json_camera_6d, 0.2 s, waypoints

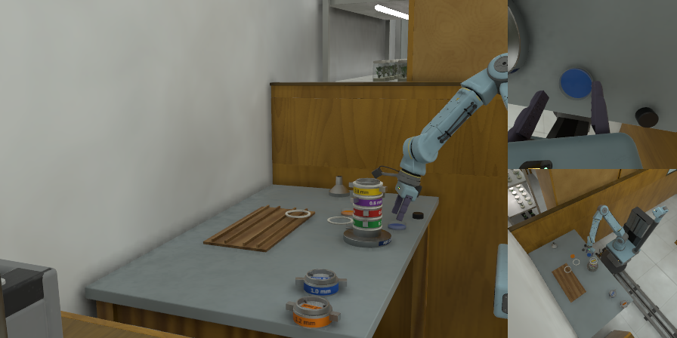R 424 123 1699, -32 93 21, 7 -20 98, 64. Base. Camera 505, -2 -98 -19
{"arm": {"position": [0.424, 0.123, 1.699], "rotation": [-0.946, -0.325, 0.000, 0.067, -0.196, 0.978], "gripper": 0.064}, "base": [0.000, 0.000, 0.000]}

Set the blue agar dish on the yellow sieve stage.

{"arm": {"position": [0.425, 0.126, 1.699], "rotation": [-0.946, -0.325, 0.000, 0.067, -0.196, 0.978], "gripper": 0.064}, "base": [0.000, 0.000, 0.000]}
